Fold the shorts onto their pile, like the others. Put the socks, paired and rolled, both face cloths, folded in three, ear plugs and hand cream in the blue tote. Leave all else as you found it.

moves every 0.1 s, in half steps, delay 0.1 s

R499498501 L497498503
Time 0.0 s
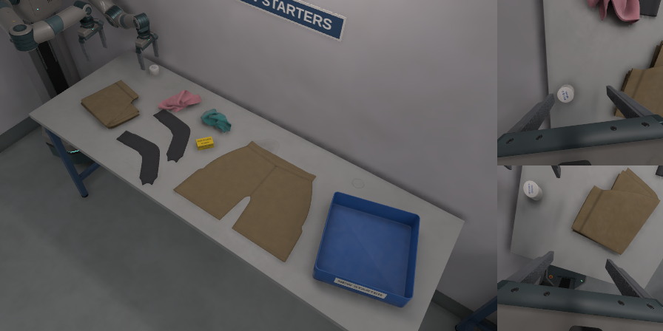C551 R298839717500600500456500410128e249767649 L365863731500600500456500410128e311825791

R500486494497502497500
R503468480494506491500
R505442462487510484500
R506422446482514479500
R508408434479516476500
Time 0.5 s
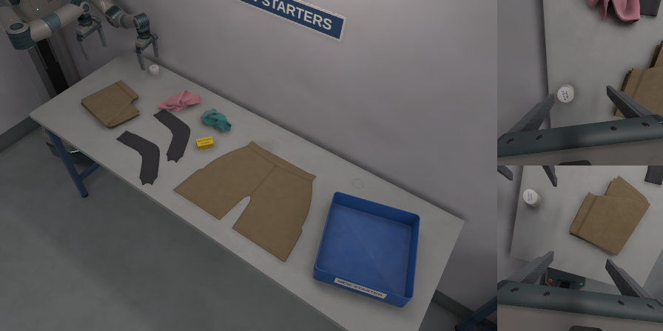C551 R299834713505600496453499412128e247765647 L365863731500600500456500410128e311825791

R509400429479518473500
R510396428479518473500 L500498503
R509396427479518473500
R508396428478518474500e459438487
R508396428476518473500e459438490
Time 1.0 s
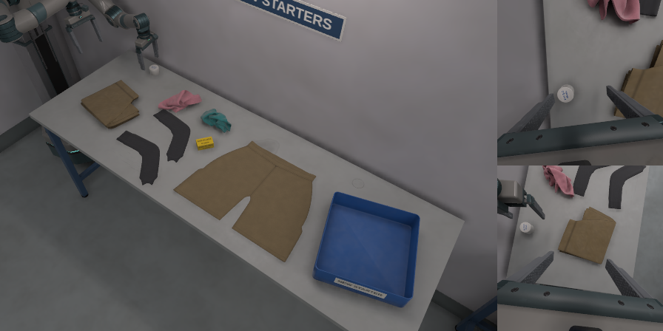C551 R301814699522596480442496418128e238752643 L365863731500600500456500410128e311824791

R508394428476518473500
R509394429478518472500
R508394428478518472500
R508394428479520473500e460452494
R508394428476520473500e456434501
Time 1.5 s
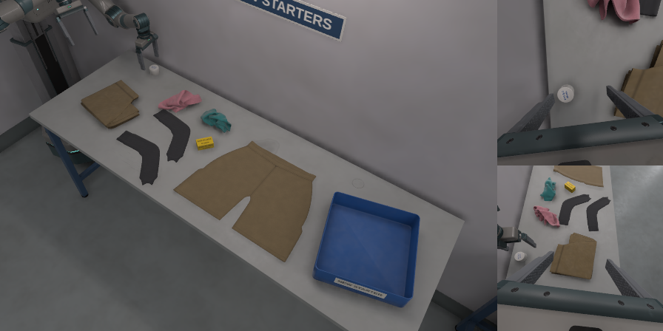C551 R303793683536585463432497427128e229741641 L365863731500600500456500410128e311825791

R506392429476520473500e455434502
R503404438479516476500e460448503
R503420449483512480500
R502446467489508486500
R500470483
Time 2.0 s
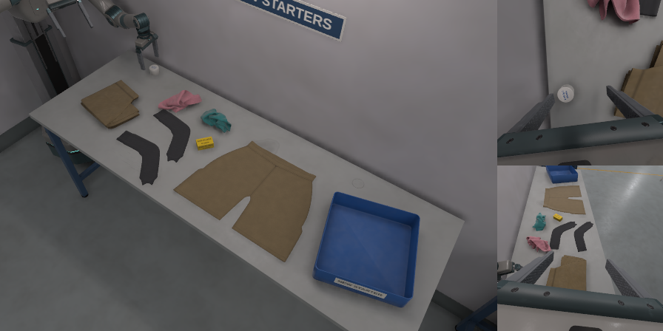C551 R304774670544573447423500436128e220730641 L365863731500600500456500410128e311824791

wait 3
R499498504
hold
hold
R499498507
hold
